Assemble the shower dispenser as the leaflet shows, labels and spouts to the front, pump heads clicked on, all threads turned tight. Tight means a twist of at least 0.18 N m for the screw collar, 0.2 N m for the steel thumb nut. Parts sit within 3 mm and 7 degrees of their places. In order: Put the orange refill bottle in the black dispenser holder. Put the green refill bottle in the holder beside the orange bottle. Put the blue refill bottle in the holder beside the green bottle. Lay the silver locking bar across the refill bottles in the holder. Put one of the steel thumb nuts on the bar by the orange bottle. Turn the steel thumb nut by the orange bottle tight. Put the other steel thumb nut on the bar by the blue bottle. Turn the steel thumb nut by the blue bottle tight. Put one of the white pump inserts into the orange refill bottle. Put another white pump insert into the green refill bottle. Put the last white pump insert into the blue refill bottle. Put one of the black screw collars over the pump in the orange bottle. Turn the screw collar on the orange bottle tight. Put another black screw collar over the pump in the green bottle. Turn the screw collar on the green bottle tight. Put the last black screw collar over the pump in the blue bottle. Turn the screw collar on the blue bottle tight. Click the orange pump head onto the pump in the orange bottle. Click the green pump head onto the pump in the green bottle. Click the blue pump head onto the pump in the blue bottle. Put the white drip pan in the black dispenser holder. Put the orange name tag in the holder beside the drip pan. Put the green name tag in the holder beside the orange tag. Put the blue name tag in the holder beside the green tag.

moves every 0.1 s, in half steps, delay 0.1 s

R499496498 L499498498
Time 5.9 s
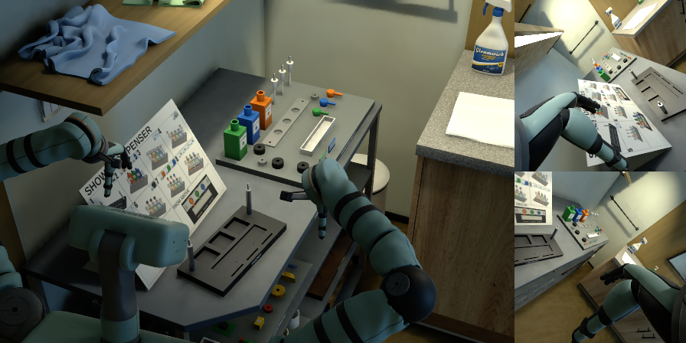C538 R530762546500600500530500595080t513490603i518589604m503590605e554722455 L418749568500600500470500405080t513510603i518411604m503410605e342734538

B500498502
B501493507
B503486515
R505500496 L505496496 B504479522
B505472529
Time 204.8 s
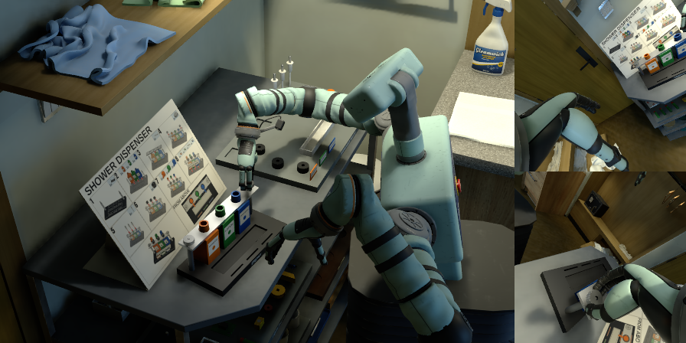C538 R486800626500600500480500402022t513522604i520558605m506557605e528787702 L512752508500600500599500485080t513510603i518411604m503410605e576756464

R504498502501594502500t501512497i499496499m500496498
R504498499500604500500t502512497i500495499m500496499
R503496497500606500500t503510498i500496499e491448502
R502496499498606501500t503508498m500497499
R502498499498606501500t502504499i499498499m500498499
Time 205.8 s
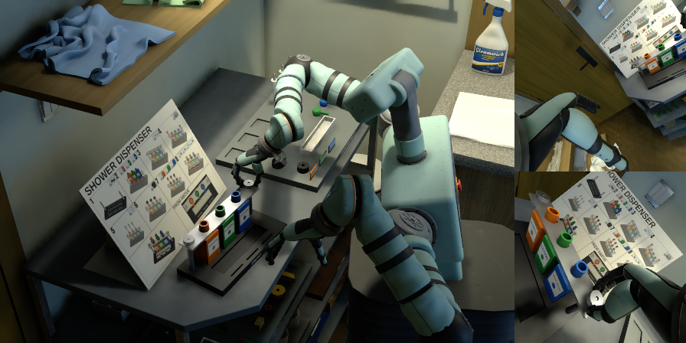C538 R487800626500600500403500526023t510521604i520557605m505557605e522757694 L513753507500600500599500485080t513510603i518411604m503410605e576756464

Ri500502500
Rt501499500
hold
Rt501499500
Rt501499500
R503496500500476500500m500501500e505536519
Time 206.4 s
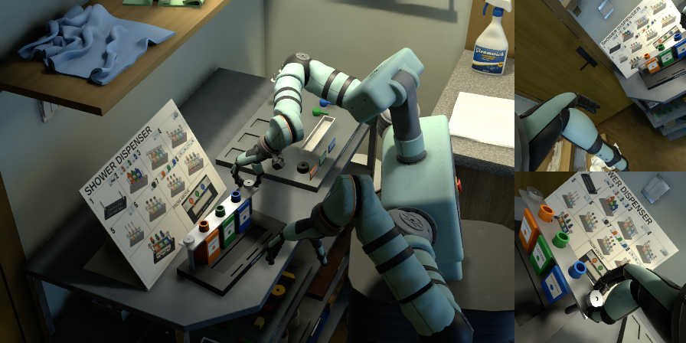C538 R487800626500600500404500527028t511519604i520560605m505560605e522757693 L513753507500600500599500485080t513510603i518411604m503410605e576756464

R503496500500434500500t501499500i500501500
R504498505500406500500
R502498506500396500500
R503498503498394501500
R501498502498394501500e521572513
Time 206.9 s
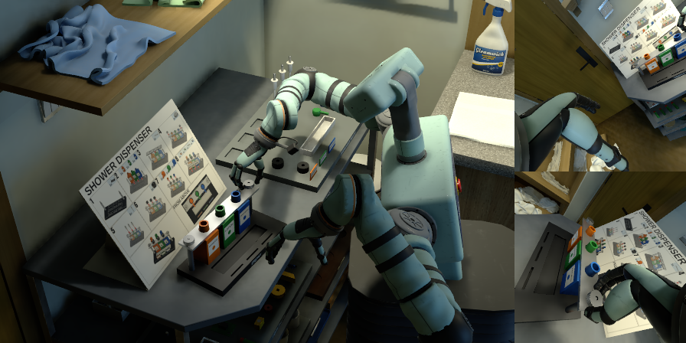C538 R487800626501600501410501456030t512518604i520561605m505560605e528774703 L513752508500600500599500485080t513510603i518411604m503410605e576756464

R500498500497394500500t500504500i500496500m500496500
R500498500499394498500
R501496502498414501500e482526476
R503496500498450501500t501503499i500499500m500499500
R503498500500502500500t501511497i500497499m500497499
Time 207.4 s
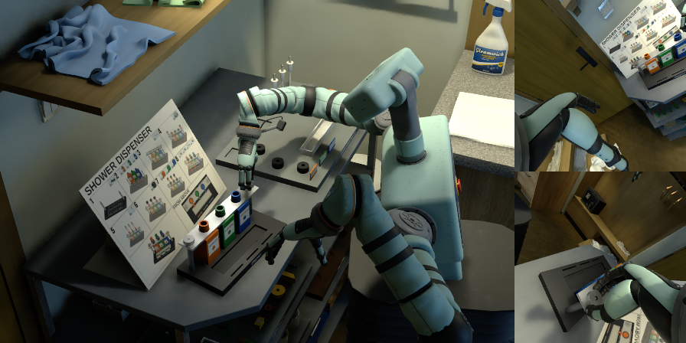C538 R487800626500600500480500402023t513521604i520557605m505557605e529787702 L513753507500600500599500485080t513510603i518411604m503410605e576756464

R503498500502560499500t502518495i499493499m500494498
R503498500501594502500t502519494i499493498m500493497e516472523
R503496500500604503500i499493498m499492497
R502496499498606501500t502516495
R502498499500606500500t502513496i499494499m499493498e475438479
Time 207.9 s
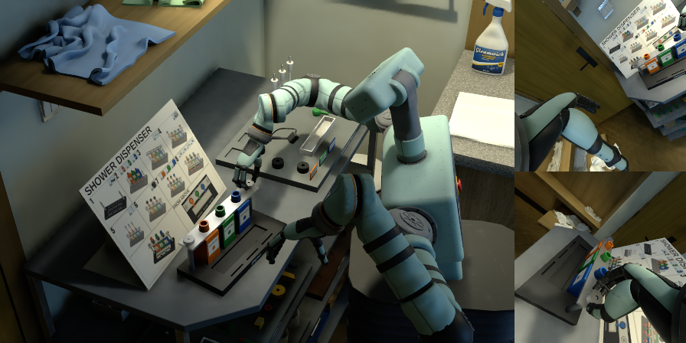C538 R487800626500600500416500446018t512524604i520555605m505556604e530777706 L513752508500600500599500485080t513510603i518411604m503410605e576756464

R502496499500606500500t501507498i499497499m500497499
R502496499498606501500t500501500i500501500m501500500
R500496500498586501500t500499500m501501500
R501496502501552502500t501499500i500502500m500502500
R503496503502500499500t501499500i500503500m500503500
